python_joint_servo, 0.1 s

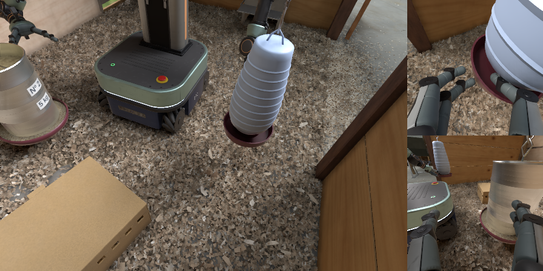R joints -21 41 48 -44 92 127, 245 -391 326, 41 89 -19, 91 -41 6, 126, tips 0 -75 146, 12 74 147, -12 74 147. L joints -57 33 90 100 28 64, 156 526 248, 63 43 -65, 69 -70 21, 35, tips 0 37 145, 12 -25 146, -12 -6 146. Torso joints 300. Camera 817 533 825, -62 -20 -76, -37 93 6
right.servo_j([-0.368, 0.715, 0.844, -0.769, 1.606, 2.224])
right.gripper.move(0.126)
right.move_thumb(0.000, -0.075, 0.146)
right.move_index(0.012, 0.074, 0.147)
right.move_middle(-0.012, 0.074, 0.147)
left.servo_j([-1.003, 0.570, 1.576, 1.750, 0.483, 1.126])
left.gripper.move(0.035)
left.move_thumb(0.000, 0.037, 0.145)
left.move_index(0.012, -0.025, 0.146)
left.move_middle(-0.012, -0.006, 0.146)
torso.move(0.300)

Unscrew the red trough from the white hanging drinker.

left.servo_j([-0.947, 0.440, 1.674, 2.080, 0.647, 0.807])
left.move_thumb(0.000, 0.038, 0.145)
left.move_middle(-0.012, -0.007, 0.145)
